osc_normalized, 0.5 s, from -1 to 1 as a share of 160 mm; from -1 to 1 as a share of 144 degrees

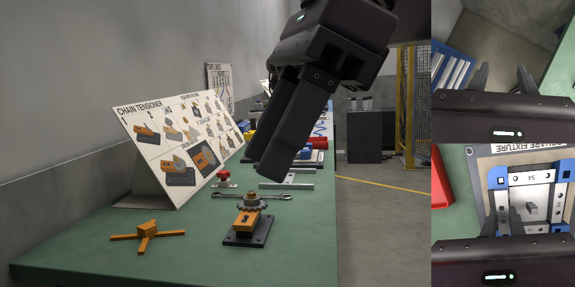R 115 -654 73, -13 4 -99, 37 93 -2, 20. L 412 349 253, 50 0 -87, 0 -100 0, 48. Base. Camera 468 627 319, -5 -98 -18, -99 7 -8

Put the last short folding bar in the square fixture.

[0.003, 0.003, -0.101, -0.006, -0.015, 0.004, 0.85, 0.000, 0.006, -0.001, 0.000, 0.000, 0.000, 0.13, 0.000, 0.000, 0.000]
